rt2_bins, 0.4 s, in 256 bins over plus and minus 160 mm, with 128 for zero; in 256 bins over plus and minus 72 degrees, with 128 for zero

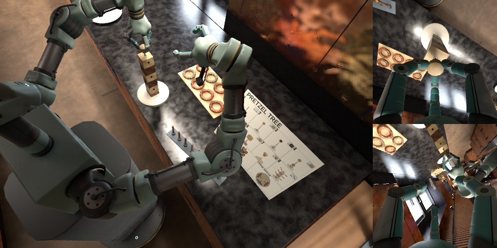R 564 -85 1410, 27 82 -50, -30 57 77, 75, tips 0 -28 147, 47 27 147, -47 27 147. L 566 202 1252, 0 0 -100, -68 73 0, 28, tips 0 23 145, 18 -11 145, -18 -11 145. Base. Camera 130 -457 1888, 37 33 -87, 68 -74 1

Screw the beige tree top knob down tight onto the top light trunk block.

0 128 128 128 128 128 128 121 128 128 128 128 128 128 128 128 128 128 128 120 128 128 128 232 128 128 128 128 128 128 128 128 128 128 128 128
